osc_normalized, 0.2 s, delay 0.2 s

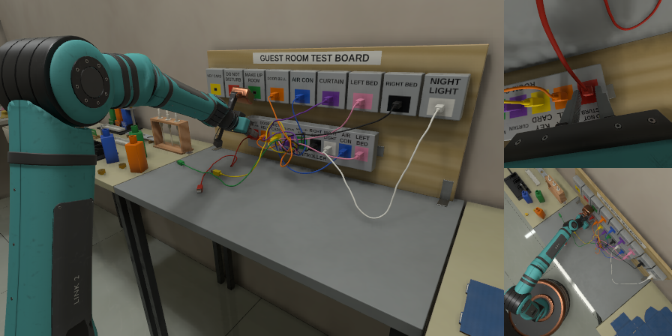R 776 552 114, 78 27 -56, -33 94 0, 27. Camera 208 -393 446, 47 79 -39, 85 -53 -5

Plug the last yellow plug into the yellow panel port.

[-0.185, -0.060, 0.015, -0.023, 0.046, 0.139, 0.51]
